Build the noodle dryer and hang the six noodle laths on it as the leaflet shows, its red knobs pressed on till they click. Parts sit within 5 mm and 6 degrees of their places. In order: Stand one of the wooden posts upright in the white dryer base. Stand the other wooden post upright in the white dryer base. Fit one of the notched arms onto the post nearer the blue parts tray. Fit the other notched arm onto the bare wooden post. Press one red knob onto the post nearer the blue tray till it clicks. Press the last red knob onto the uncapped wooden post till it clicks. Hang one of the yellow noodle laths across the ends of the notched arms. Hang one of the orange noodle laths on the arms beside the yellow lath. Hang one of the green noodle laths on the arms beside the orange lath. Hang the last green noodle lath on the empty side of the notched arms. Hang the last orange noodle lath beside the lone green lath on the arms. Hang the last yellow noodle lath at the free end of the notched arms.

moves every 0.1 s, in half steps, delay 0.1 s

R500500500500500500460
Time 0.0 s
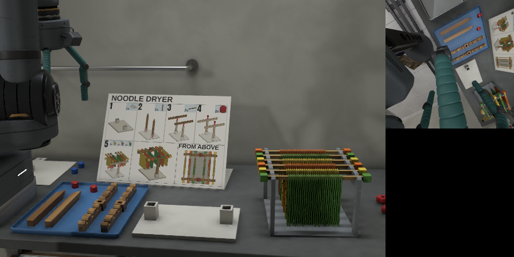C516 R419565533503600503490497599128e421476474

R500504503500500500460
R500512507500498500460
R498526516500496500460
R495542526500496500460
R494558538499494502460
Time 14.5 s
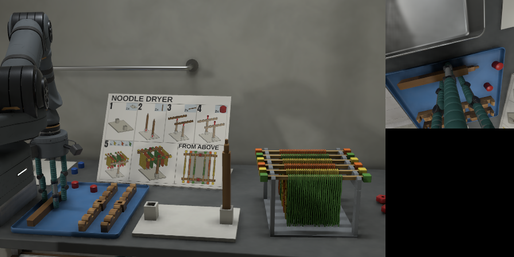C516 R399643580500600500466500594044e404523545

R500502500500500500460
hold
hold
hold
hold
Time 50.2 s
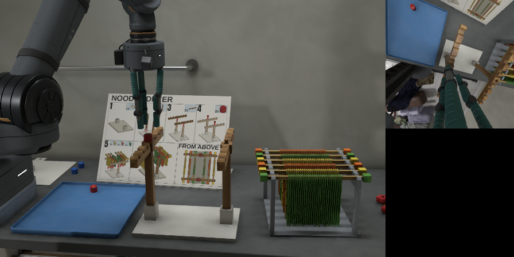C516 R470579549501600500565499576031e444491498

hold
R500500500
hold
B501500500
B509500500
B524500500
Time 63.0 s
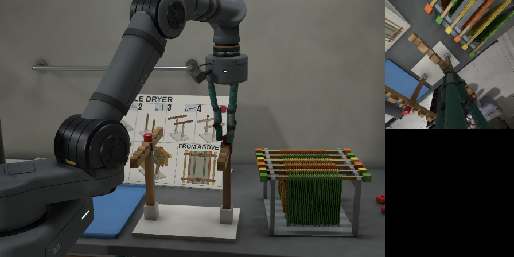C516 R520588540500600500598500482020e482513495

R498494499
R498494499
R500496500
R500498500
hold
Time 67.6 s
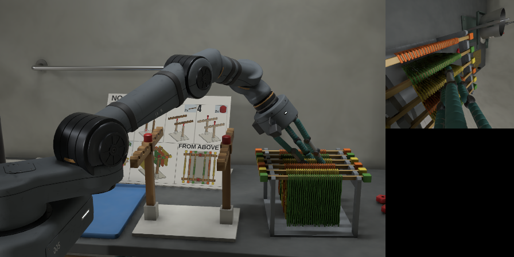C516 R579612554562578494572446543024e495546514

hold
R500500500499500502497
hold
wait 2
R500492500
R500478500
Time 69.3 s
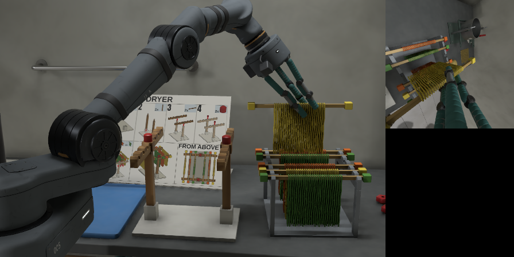C516 R572573552562579494573446543024e487528514

R416442471
R412450470499504502500
R407458470499504502500
R403464472499504502500
R400472469499504502500
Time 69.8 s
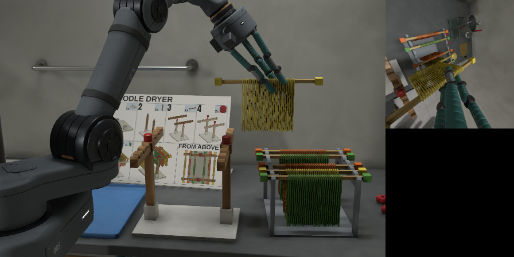C516 R550556545562578493573446541024e471509502

R400480469499504502500
R399490471499504502500e452472454
R396500471499504502500
R400512466499504502500
R400526466498504503500
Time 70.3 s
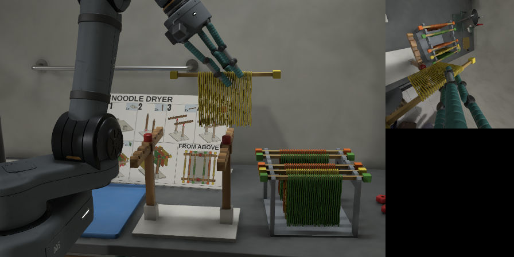C516 R520550537562578492574446539024e456499488

R411542462498506503500
R422558458
R439572451499504502500
R457580447
R474586448
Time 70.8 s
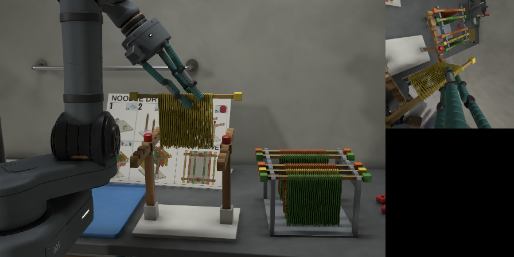C516 R498563526562578490575446537024e448496476

R485588451
R492578458499502504500
R497562468
R499542479
R500524487
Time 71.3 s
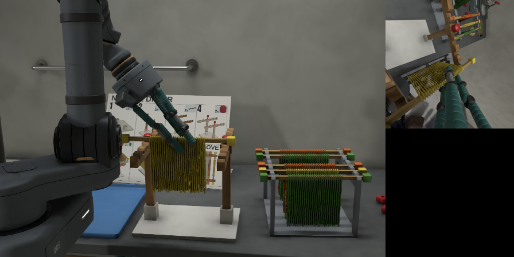C516 R494585514561578489576446537024e449496473

R500510493
hold
hold
hold
R500508503
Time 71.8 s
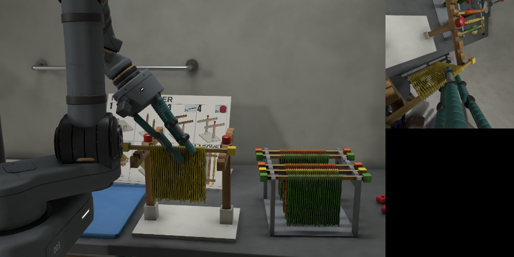C516 R494588513560579489576447537024e450496473

R500516503501502498500
R500520503
R500520503
R500520500
R500518500
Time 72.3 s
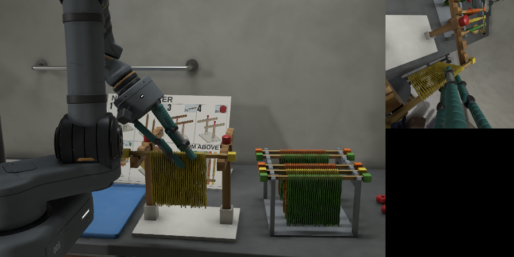C516 R494592513561579489576446536024e449496477

hold
hold
hold
hold
R500500500498500499506
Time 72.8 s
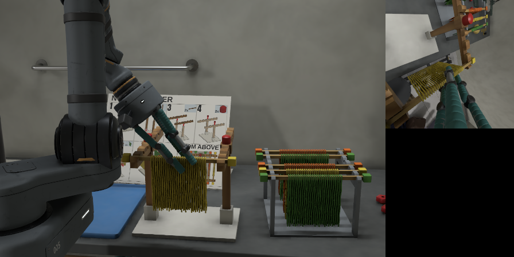C516 R494595513561579489576446536024e449497479

hold
hold
hold
R500496500
R500486500
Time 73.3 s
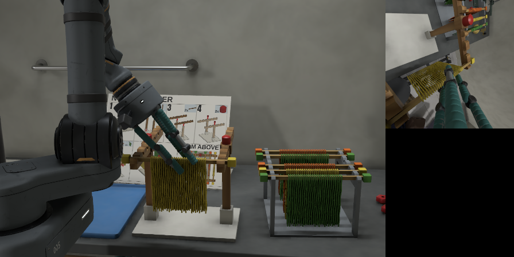C516 R494595513561578488576446536030e449497479

R504468501
R510450503
R530442507500498500503
R557438514500498500500
R581448522500498500500
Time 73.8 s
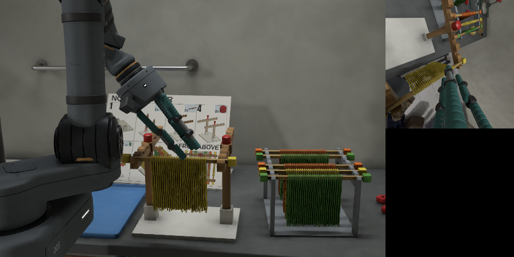C516 R497584514561579489576446537030e450496473

R597468531
R602490535501496498500
R604510539
R601522539501496498500
R600532541501496498500
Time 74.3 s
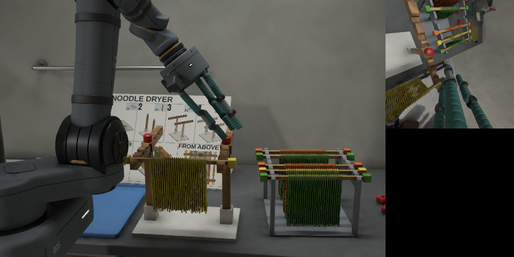C516 R522578522560579490576447538033e459498478

R597538541501494498500
R596540538501494498500
R596542538501494498500
R595544540501494498500
R595544540
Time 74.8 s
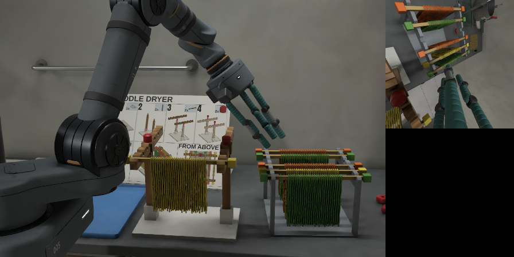C516 R549587532560580491575448541033e474508493

R594544539504496498500
R586542536
R573536530501496498500
R556528525
R537518518
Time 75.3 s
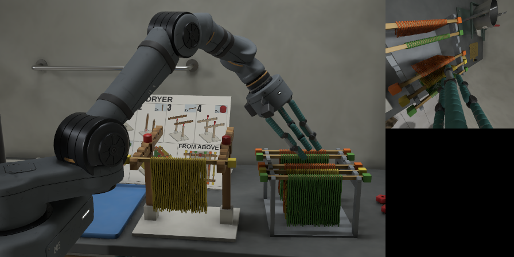C516 R573598541560580493574448543033e490525505

R517510511
R506504505
hold
hold
hold
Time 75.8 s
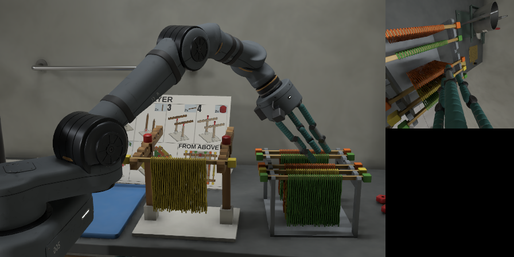C516 R578600544560579494573448543033e493530507

R500508500
R500516500
R500524500
R500532500
R498536499
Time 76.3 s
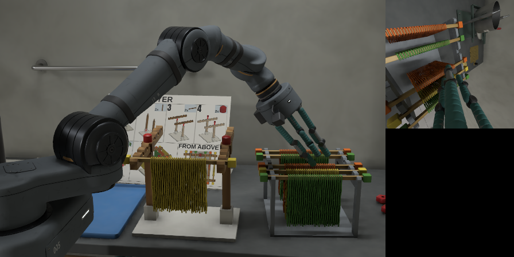C516 R578603544561579494573447543033e494531507

R498532499
R500524500
R500518500500500500489
R500510500
R500504500
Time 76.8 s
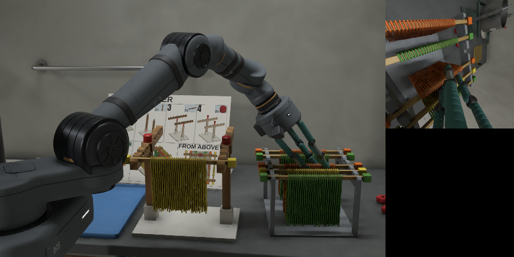C516 R578611544561579494573447544033e495534508

R500502500
hold
hold
R500502500500500500497
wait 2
R500490500
R500476500
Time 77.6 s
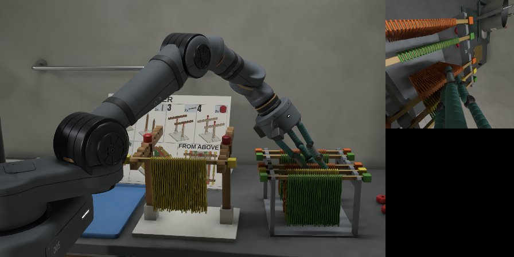C516 R578612544561579494573447543024e495534508

R500454500
R500434500
R497412500
R492398501
R482394497
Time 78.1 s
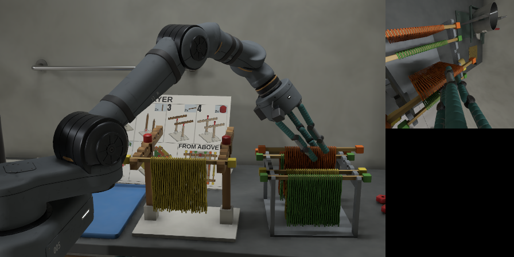C516 R578600544561579494573447543024e492529507

R471396495
R459402494500502500500
R446410492
R432416491500504500500
R419428491
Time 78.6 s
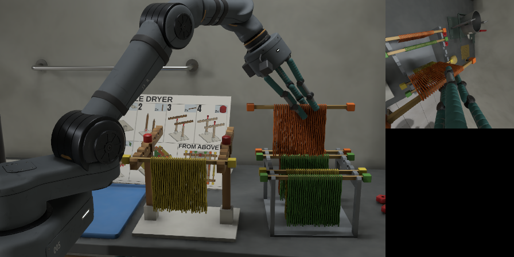C516 R570572542560580494574447543024e484517504

R411438488
R405448486497504500500
R401456485
R397466487500504500500
R394476484500504500500
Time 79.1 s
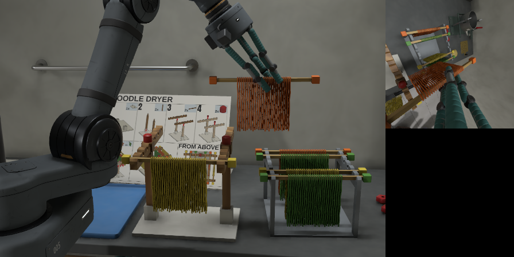C516 R546554539561579493574447541024e467504496

R393486479499504502500
R392500480499504502500
R395514480499506502500
R397532477
R407548474498504503500
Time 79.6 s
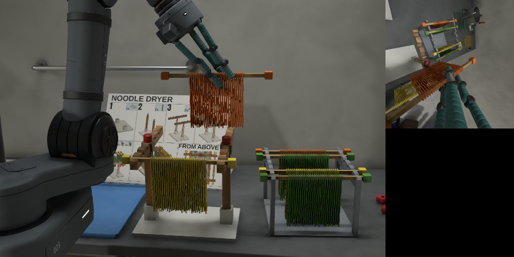C516 R515551534561579492575446538024e450497485

R423570472498504503500
R442586471499504502500
R463596472
R482598474499502502500
R494590475
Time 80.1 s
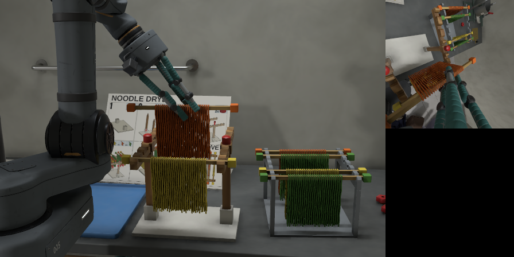C516 R496570528561579490576446537024e445495479

R500572480
R501548486
R500528493
R500512497500500503500
hold
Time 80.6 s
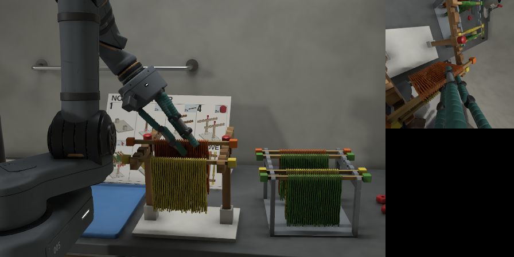C516 R496587523561579489576447537024e446496483

hold
hold
R500506497
R498512496500502500500
R497516498
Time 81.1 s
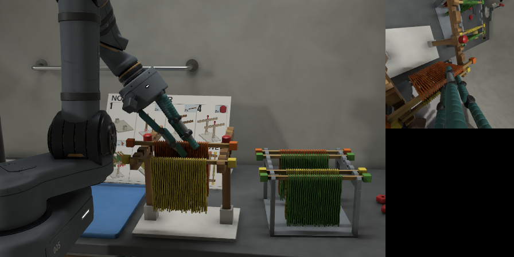C516 R496588523560580490577447537024e447496483

R497518500
R498518499
R500516500
R500514500
R500512500
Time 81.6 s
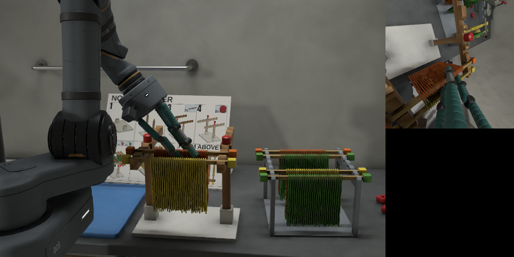C516 R495594522560579489577447536024e447497486

hold
hold
R500502500500500500506
hold
hold
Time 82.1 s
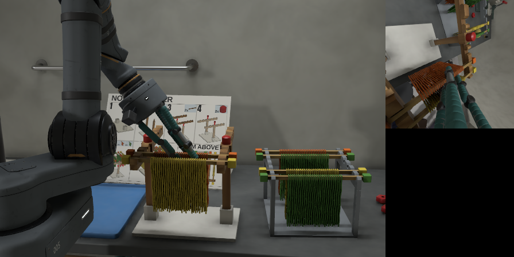C516 R495595522560579489577447536024e447497487

hold
hold
R500492500
R500482500
R506466499
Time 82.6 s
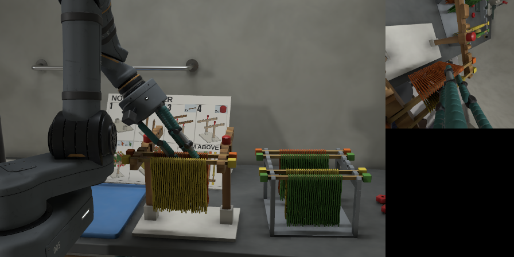C516 R495595522560579489577447536030e447497487

R513452500500500500503
R536444500
R558442499500498500500
R581454499
R596472500500498500500
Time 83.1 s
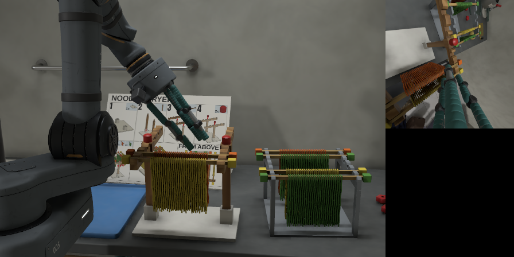C516 R500583522560580489577447536033e449496479

R600494504500496500500
R602510505
R601522507501496498500
R598530507501494498500
R596534506501494498500
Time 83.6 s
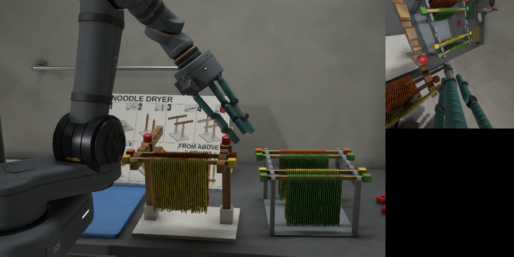C516 R529581522559581490577449538033e460498482

R594536506503494500500
R594540506502494501500
R595542504
R592544505501496498500
R589542505501496498500
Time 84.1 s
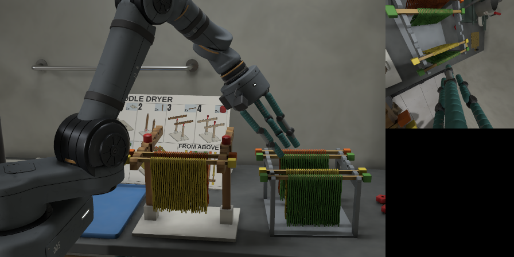C516 R556591523558581492576450542033e478507489

R576538503
R562532502501498498500
R540522503
R523514503501498498500
R510506503
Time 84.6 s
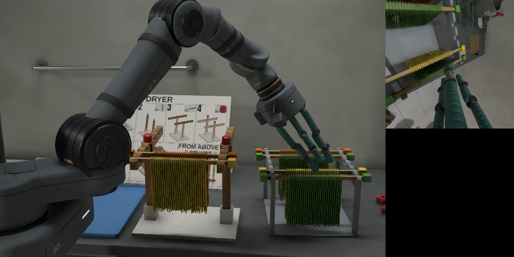C516 R574599523558581493575450543033e491517493

R504502501
hold
hold
hold
hold
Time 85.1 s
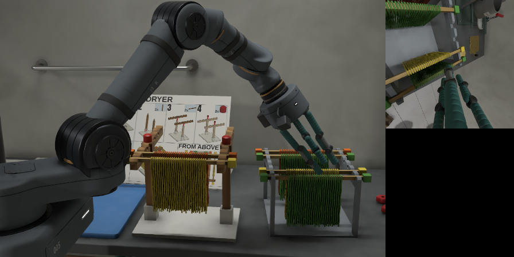C516 R576601524558581494575449543033e492518493

R499506502
R499514502
R499524502
R499532502
R500534500
R500532500
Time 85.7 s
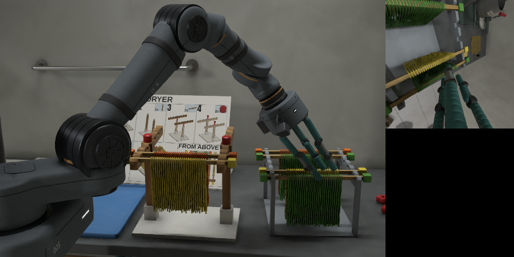C516 R576605524558581494575449543033e493520494

R500524500
R500516500502500501489
R498510499
R500506497
hold
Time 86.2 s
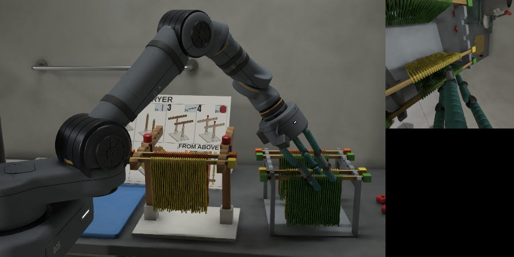C516 R576611524558581495575450543031e495522495

hold
hold
R500502500500500500497
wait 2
R500492500
R500480500
R502456501
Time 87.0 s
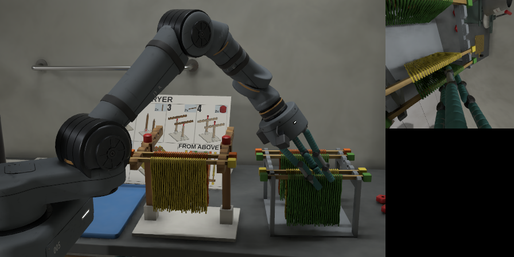C516 R576611524558581495575450543024e494522495

R500436500
R497416500
R493404502
R486398502
R479398501
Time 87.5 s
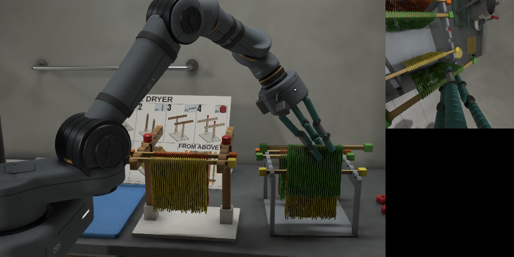C516 R575590524558581495575450543024e490515491

R463404502500502500500
R446412504
R432424503
R420434506498504499500
R412444506
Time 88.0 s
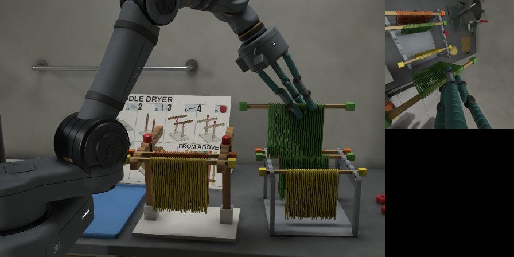C516 R563567524558582495575449542024e478506487

R407452507499504502500
R404460507
R401468507499504502500
R397476509
R396482511499504502500
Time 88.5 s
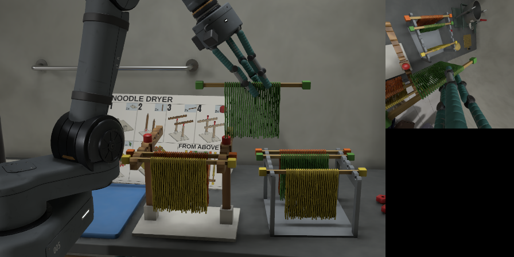C516 R534554527558582493576449540024e461499484

R396490511
R395502513499504502500
R399520513500506500500
R407538512
R424564510499504502500
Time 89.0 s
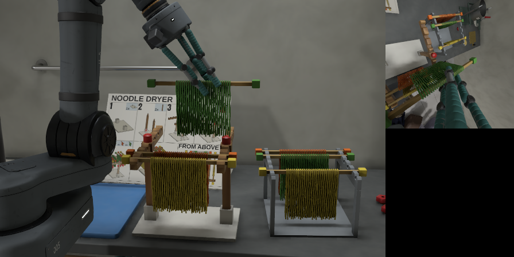C516 R509554530557581492578449537024e448496481

R444582507
R469596504
R488598503
R500584500500502503500
R504568498
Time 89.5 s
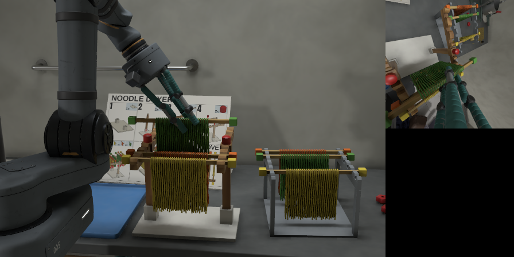C516 R496576532558581490578449537024e445496485

R506546499
R504528498
R501512498
hold
hold
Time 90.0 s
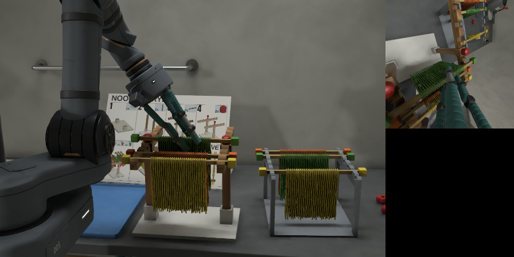C516 R497588532557582490579450536024e447498490

hold
R500508500
R498516499
R497520500
R500520500
R500520500
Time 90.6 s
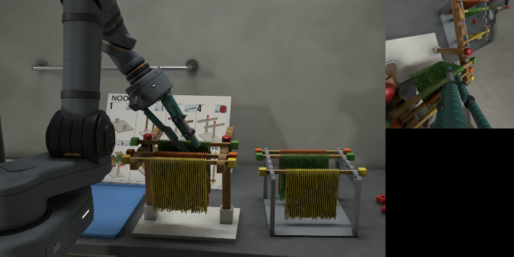C516 R497591532557582490579450536024e447498491

R498516499
R499508502
R500502500
R500500500500500500500
hold
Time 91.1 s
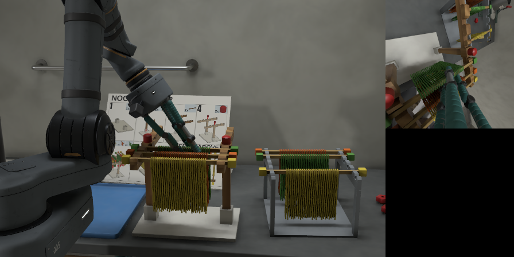C516 R497594532557582490579450536024e448499493

R500502500500500500506
hold
hold
hold
R500498500
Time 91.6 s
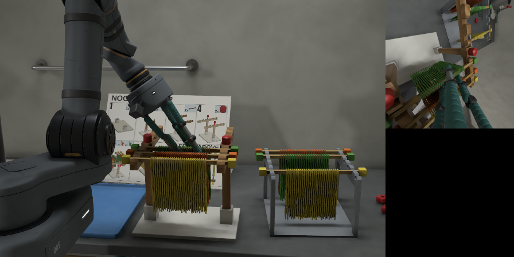C516 R497595532557582490579450536030e448499493

R500492500
R500484500
R500470500
R500456500
R500450500
